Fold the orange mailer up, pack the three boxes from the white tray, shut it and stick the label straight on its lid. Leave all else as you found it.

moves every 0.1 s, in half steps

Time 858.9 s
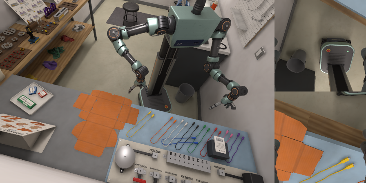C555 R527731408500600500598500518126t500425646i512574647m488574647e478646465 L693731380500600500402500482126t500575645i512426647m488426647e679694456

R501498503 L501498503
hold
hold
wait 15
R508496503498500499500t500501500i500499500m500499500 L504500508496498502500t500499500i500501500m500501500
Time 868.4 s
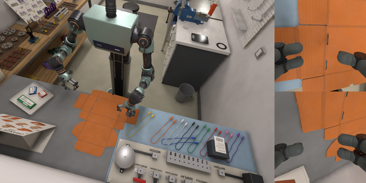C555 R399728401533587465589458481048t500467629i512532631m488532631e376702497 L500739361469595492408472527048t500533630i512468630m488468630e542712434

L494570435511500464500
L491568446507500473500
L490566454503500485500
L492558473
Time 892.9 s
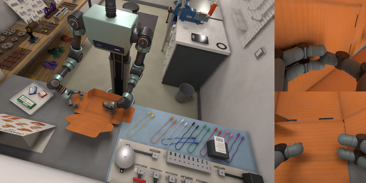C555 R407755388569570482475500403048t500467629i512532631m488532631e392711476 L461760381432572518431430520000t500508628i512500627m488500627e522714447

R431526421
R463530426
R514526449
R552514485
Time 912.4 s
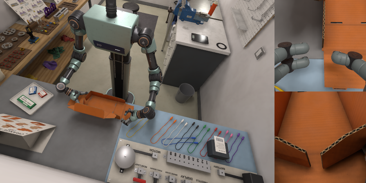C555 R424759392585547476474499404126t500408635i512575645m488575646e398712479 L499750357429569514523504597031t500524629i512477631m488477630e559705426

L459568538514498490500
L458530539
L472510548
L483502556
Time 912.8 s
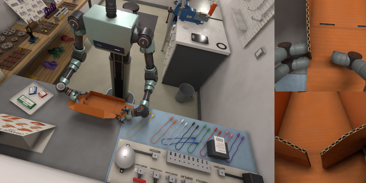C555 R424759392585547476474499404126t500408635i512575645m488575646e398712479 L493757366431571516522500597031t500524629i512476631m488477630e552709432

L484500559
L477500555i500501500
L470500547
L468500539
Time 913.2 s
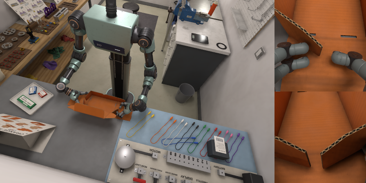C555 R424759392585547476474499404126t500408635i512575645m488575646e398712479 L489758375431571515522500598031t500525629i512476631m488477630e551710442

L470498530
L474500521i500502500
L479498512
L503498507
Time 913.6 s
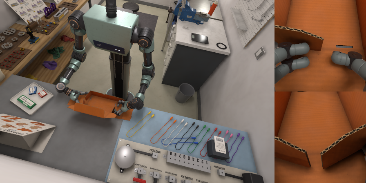C555 R424759392585547477474499403126t500408635i512575645m488575646e398712479 L483758380431571515522500598030t500525629i512477630m488477630e547712446

L547494499
L588492500
L604494518i500499500
L583498545i500499500
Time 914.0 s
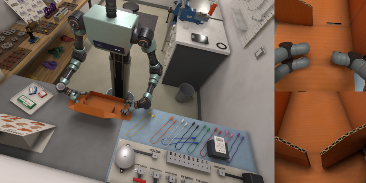C555 R424759392585547477474499403126t500408635i512575645m488575646e398712479 L498757381431571516522500598030t500525629i512478631m488477630e562706447

L545500575
L503498580
L466496557
L448496520
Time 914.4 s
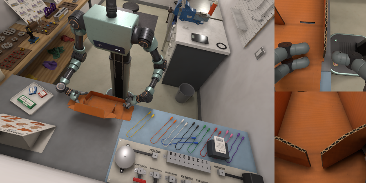C555 R424759392585547476474499403126t500408635i512575645m488575646e398712479 L499756395431571515522500598030t500524629i512477631m488477630e571701457

L454498483
L467500460
L471502451
L465500452
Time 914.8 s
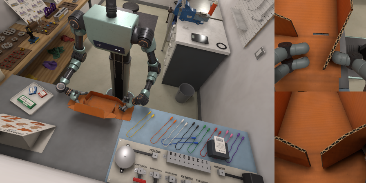C555 R424759392585547476474499404126t500408635i512575645m488575646e398712479 L492757387431570516522500597031t500525629i512477631m488477630e559707453

L457500461
L454500471t500498500
L455500484
L462498491
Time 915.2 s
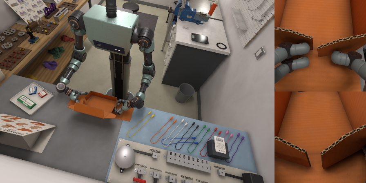C555 R424759392585547476473499404126t500408635i512575645m488576646e398712479 L483757381431571516523500597029t500524629i512478630m488477630e548711448

L468498497
L486496500
L522492500t500499501
L554486496494508498500i500498502
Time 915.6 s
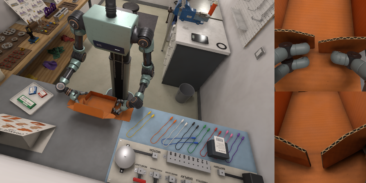C555 R424759392585547476473499404126t500409636i512576644m488576646e398712479 L482756381431571516522500597029t500523629i512478630m488477630e546712448

L574484491483530493500t500500501
L575482486474548489500t500501500
L571484486470556487500
L562486487469558486500i500500499
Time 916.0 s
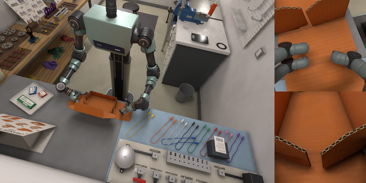C555 R424759392585547476473499404126t500408636i512576644m488576646e398712479 L499753378443579523554514583030t500524630i512477631m488477630e556708441

L550492491469558486500
L537496492467558487500
L529502493467556487500
L523502494467556485500
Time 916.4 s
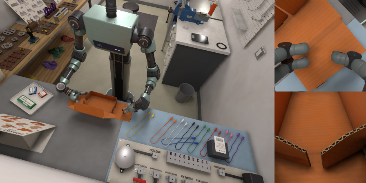C555 R424759392585547476473499404126t500408636i512576644m488576646e398712479 L506753376458588523580523555030t500524630i512477630m488477630e557708437

L522504496467558485500
L522504496467558485500
L523504499469558486500
L523504499469558486500
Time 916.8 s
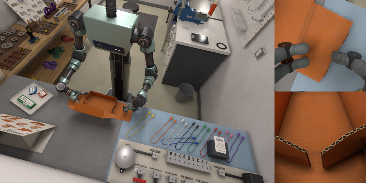C555 R424759392585547476473499404126t500409636i512576644m488576646e398712479 L512754375478597514597521507030t500524630i512477630m488477630e552710440

L524504497467558487500
L521504498472548488500
L513502499483528493500
hold
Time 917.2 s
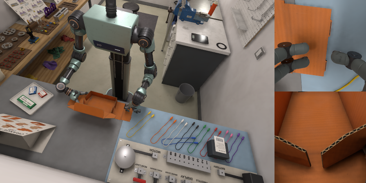C555 R424759392585547476473499404126t500409636i512576644m488576646e398712479 L516755374486599503597514478030t500524630i512477630m488477630e551710445

hold
hold
hold
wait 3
L498522496500502500500
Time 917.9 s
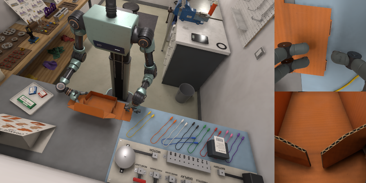C555 R424759392585547476473499404126t500409636i512576644m488576646e398712479 L516755374486599503596514478030t500524630i512477630m488477630e551710445

L497544491500504500500
L496546492
L497530498
L499514502
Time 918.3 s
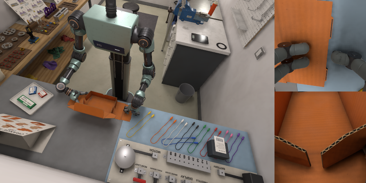C555 R424759392585547476473499404126t500409636i512576644m488576646e398712479 L515763372486599504596514476030t500524629i512477630m488477630e548711445

L501504503
L495504504
L489502505
L484502506
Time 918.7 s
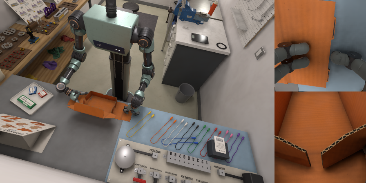C555 R424759392585547476474499404126t500409636i512576644m488576646e398712479 L514764372487599503596514476030t500524629i512477630m488477630e546712446

L484502506
L484500506
L487500505t500499501
L487500505
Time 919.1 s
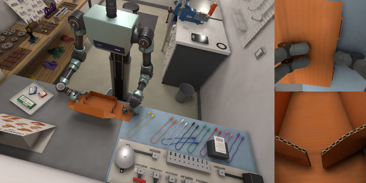C555 R424759392585547476474499404126t500408636i512576644m488576646e398712479 L512763373487599503596513476034t500528630i512477630m488477630e543712446

L489500505t500496500
L491498503t500494500
L492494504
L491490503t500492499
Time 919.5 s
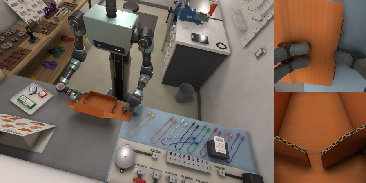C555 R424759392585547476474499404126t500408636i512576644m488576646e398712479 L511763373487599503596513476036t500529632i512477630m488477630e543713446

L489488505501500506500t500490497
L489484505502500508500t500489496
L489484505t500488495
L491484503502500508500t500487494
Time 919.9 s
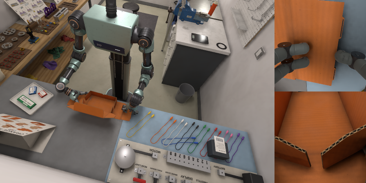C555 R423759392585547476474499404126t500408636i512576644m488576646e397712479 L511760373484599504596516476036t500530632i512477630m488477630e544712446

L488482504502500511500t500486494
L488478504505500518500t500485493
L485474504506500523500t500485493
L482470505507500532500t500485493
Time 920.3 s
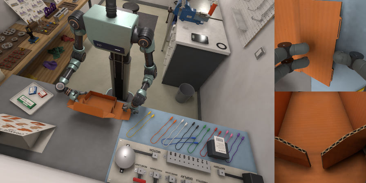C555 R423759392585547476474499404126t500408636i512576644m488576646e397712479 L510755373474596507594527477032t500526629i512477630m488477630e551710444

L478470507507500536500t500486494
L473470508508500537500t500487496
L472472510509500536500
L473474508509500533500t500497502
